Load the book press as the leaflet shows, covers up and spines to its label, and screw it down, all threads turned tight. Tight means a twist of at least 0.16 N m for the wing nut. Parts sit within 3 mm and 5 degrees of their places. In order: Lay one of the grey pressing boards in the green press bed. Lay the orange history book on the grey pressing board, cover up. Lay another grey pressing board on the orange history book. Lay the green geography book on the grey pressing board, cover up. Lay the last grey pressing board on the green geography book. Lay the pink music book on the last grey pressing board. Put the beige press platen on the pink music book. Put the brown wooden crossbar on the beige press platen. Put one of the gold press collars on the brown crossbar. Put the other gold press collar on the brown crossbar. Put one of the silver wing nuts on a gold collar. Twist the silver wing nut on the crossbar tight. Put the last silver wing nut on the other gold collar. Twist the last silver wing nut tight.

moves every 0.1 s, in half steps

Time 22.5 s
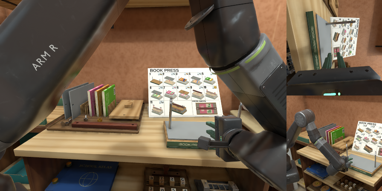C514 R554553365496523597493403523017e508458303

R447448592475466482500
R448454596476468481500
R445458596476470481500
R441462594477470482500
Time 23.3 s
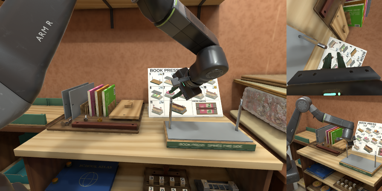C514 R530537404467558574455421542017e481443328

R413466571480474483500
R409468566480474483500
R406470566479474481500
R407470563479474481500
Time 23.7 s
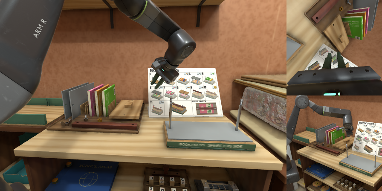C514 R509529422463575554435437542017e468440336

R404470560482476481500
R404472557482476481500
R404472557482476481500
R404472557483476480500
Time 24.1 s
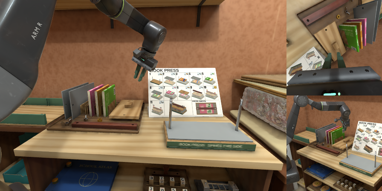C514 R489523435466587535419454537017e456440344

R405472554483478480500
R403472553483478480500
R403474553485478479500
R402474551485480479500
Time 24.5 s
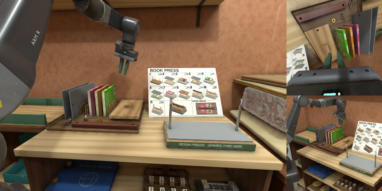C514 R468517448476595518408472527017e444444354

R402474549486480478500
R404474547486480478500
R408476543488482479500
R417480538490482479500
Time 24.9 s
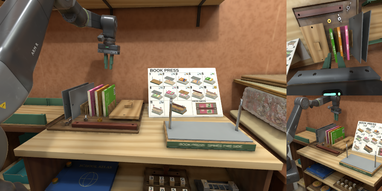C514 R447512459491599504402490515017e432452366

R437484527494486484500
R456488516495492488500
R480492507
hold
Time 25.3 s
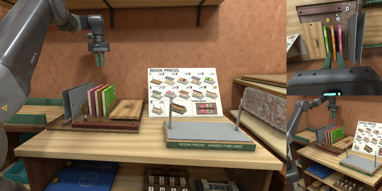C514 R436509464500600500400500508017e424459372

hold
hold
hold
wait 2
R503498495
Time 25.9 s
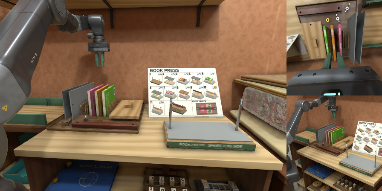C514 R436509464500600500400500508017e424459372

hold
R503498497
hold
hold
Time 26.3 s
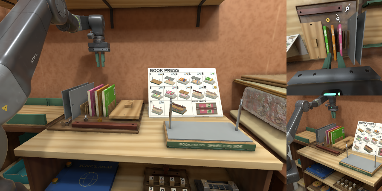C514 R437509464500600500400500508017e425459372

R502520496500498500515
R502546496
R500570497
R500582497
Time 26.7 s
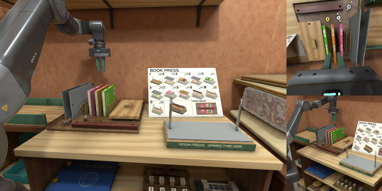C514 R437519464500600500400500507026e425459372

R500588497
R502586496
R502574496
R500558497
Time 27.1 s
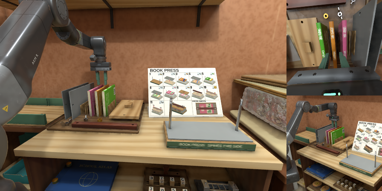C514 R437537464500600500400500507032e425461373

R500542497
R500528497
R500512497
hold
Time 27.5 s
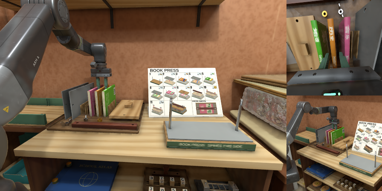C514 R437545464500600500400500507032e425462375

hold
R500496497500500500468
hold
hold
hold
